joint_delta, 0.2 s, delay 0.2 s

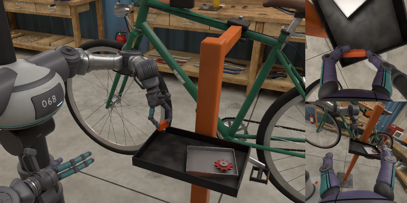R joints 133 65 23 108 25 -57 -59, 313 -152 163, 10 99 -7, 90 -6 42, 83, tips 0 -50 96, 8 49 97, -8 49 97. L joints 64 61 122 119 70 84 -64, 364 203 72, 38 -13 -92, -44 -90 -6, 33, tips 0 22 96, 8 -16 95, -8 -28 97. Torso joints 369. Camera 685 -530 560, -39 80 -46, 90 43 -1

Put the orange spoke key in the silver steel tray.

L510493501492505508498484t500490498i500503499m500516497
